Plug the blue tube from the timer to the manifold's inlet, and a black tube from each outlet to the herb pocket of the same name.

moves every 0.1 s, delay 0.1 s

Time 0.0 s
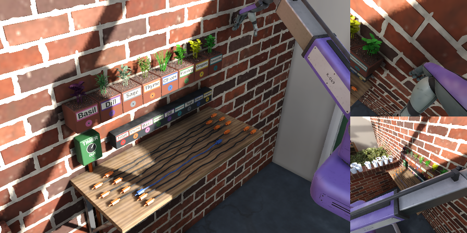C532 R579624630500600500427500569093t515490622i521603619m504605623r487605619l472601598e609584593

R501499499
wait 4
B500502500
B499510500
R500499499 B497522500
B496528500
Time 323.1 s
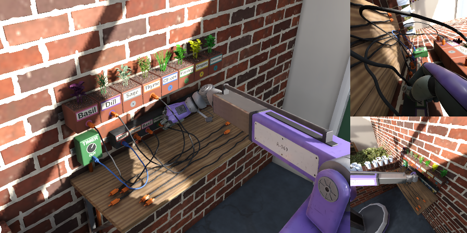C532 R490701549451579536425483436000t520549621i517557621m506535576r492528564l483531556e543660529

R494500511
Rm501499497
Ri490484493
hold
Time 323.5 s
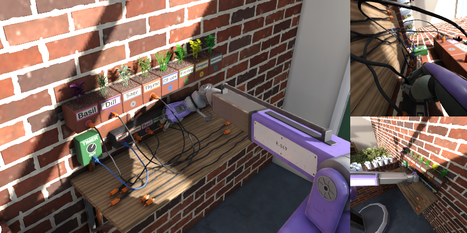C532 R489701551451579537425483436000t524550621i530556621m506534573r492528564l483531556e542659530

Ri492481492m500499497
Ri500477491
R498493502
R502491497m501499498
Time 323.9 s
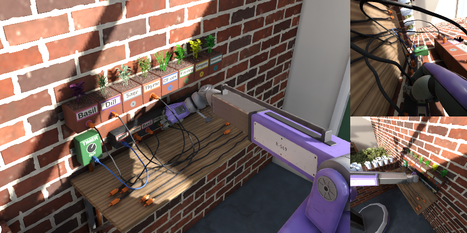C532 R489702551451579537425483436000t519551621i519560622m506534572r492528564l483531556e542660530

R503490495t499515491i501480493m501499499r500501500l500500502
Rt498501497i499491497m500500506r499501505l501499505
Rt496485500i497503500m500502511r499501506l500500508
Rt495482500i495508501m500501508r499502511l500500508
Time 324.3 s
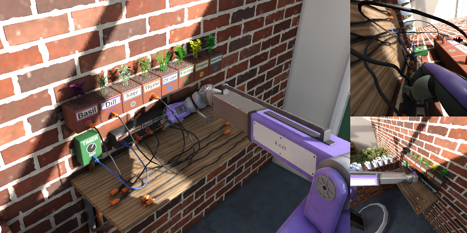C532 R489701550451579538425483437000t520548622i521558622m506533573r492529565l483531558e543659528

Rt495481500i496509501m500501505l500501506
Ri496508501m500502506r500502507
Rt499496500i498502500l500502506
Rt500501501i500499500m500501503
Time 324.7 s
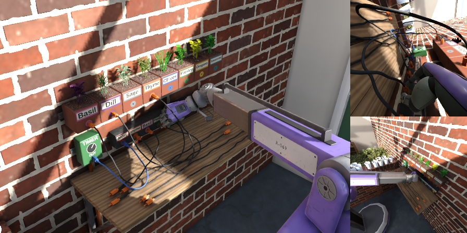C532 R490699549451578538425483437007t515528621i515566623m506535582r491531576l483531566e543658528

Rm500500502
hold
R502499498m500500501l500500501
R503498495
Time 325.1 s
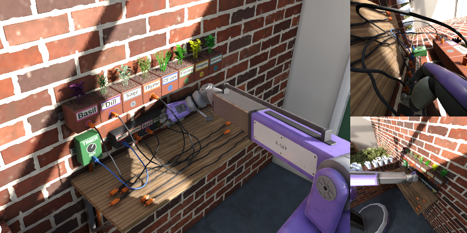C532 R490700549451578537424483437007t515529622i515566623m506536587r492532579l482533570e543658528

R504498493
R505498493
R504498495
hold
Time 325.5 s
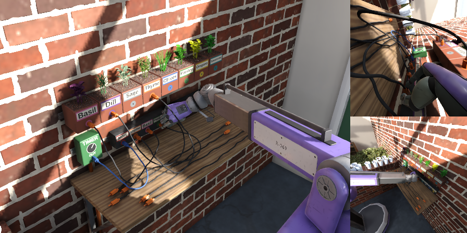C532 R491699547451578538424483437007t515529622i515566623m506536587r492532579l482532570e544658526

hold
hold
R501501500
R502503501t500503499i500501500
R502503501t500506500i500498500
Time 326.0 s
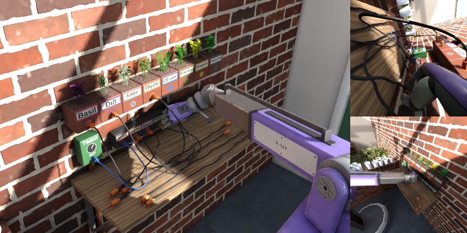C532 R491700547451578537425483437007t515529622i515566623m506536587r492532579l482532570e545658526

hold
Rt500505500
Rt500504500i500497500
Rt500505499i501496499
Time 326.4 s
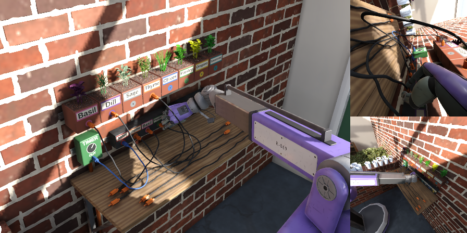C532 R491700547451578538425483437000t515535622i515564622m506536587r492532579l482532570e545659526

Rt500504500i501495499
Rt500504500
Rt500504500i499503501
Rt500505500
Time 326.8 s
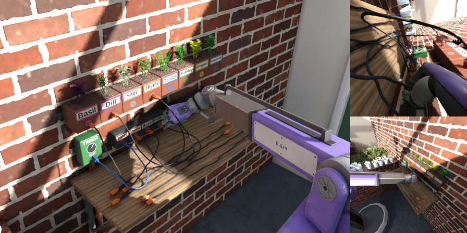C532 R491700547451578537424483437000t515539622i516560622m506536587r492532579l482532570e545659526

hold
Ri500498500
Ri501496499
Ri501495499
hold
Ri499506501
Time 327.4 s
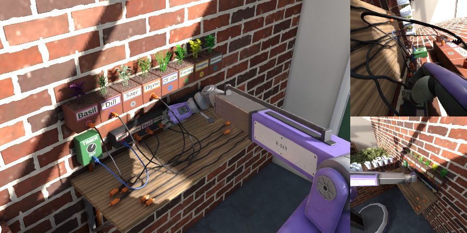C532 R491700547451578537424483437000t515540623i516560622m506537588r492532579l482532570e545659526

Rt501510495i500501500m500499498r500499498l500500499
Rt501516493i500494499m500498496r500499496l501499496
Rt501517492i501489497m500498496
Rt500512495i501493498m500498496r500499496l502499496
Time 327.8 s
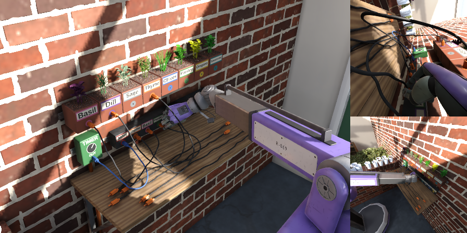C532 R491700547451578538424483437000t516543621i516561622m506537586r492531577l482532568e545659526

Rt500512496i501494499m500498496r500499496l501499496
R499499500m500498496r500499496
R498499501t500512496i501493499m500498496r500499496l501499496
Rt500514495i501491498m501498496r500499496l501500496
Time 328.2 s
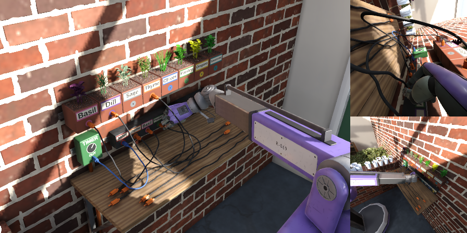C532 R491700547451579537425483437000t516544622i516561622m506537584r492530573l483531563e545659526

R498500500t501517494i502488497m501498496r500499496l501500496
Rt501519492i502486496m501499496r500499496
R498500501t501521490i502483495m500499496r500499496l500500498
R497500504t501523489i503481494r500499496l500500498
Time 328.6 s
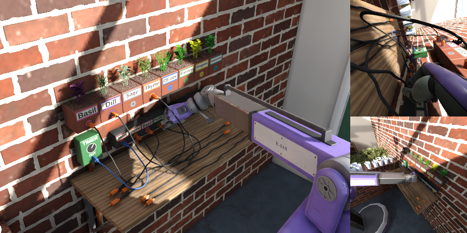C532 R491700547451579537425483437000t517545622i517561622m506537582r492529569l484531559e544659526

R496500506t501525488i503479493m500499496r500500496
R494500508m500499496
R494501509m500499496r500500497
R494501509m500499496r500500497
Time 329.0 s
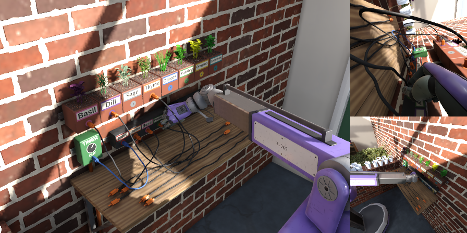C532 R490700548451579537425483436000t518547622i516560622m506537579r492528566l484531557e544659527

R493501511
R492501512i504479493m501499496
R492502513
R492502513
